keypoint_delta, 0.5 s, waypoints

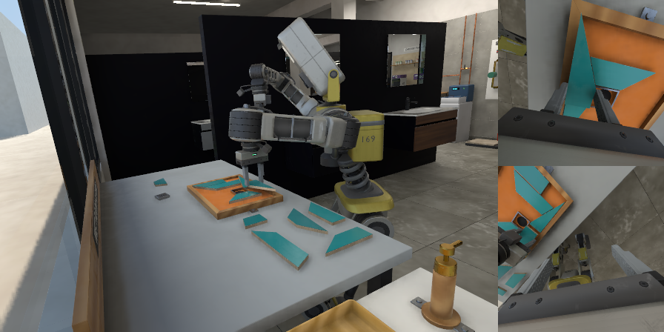R 44 142 1253, 0 100 0, 8 0 100, 110. L -9 334 1046, 0 100 -1, -89 0 -45, 49. Base. Camera 386, -2 25 97, 100 8 0

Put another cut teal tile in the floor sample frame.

R499500500 L499507499509501505492501497 B500500500
